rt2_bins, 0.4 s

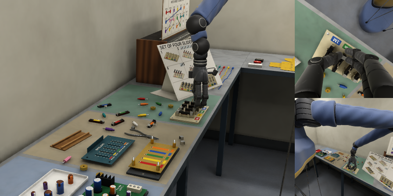R 368 -551 898, -2 3 -100, 2 100 3, 6, tips 0 -15 176, 15 11 177, -15 15 178. Base. Camera 903 997 1465, -18 -93 -32, -98 18 2

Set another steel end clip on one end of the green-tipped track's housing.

0 129 128 124 128 128 128 255 128 128 128 128 128 128 128 128 128 128 128 128
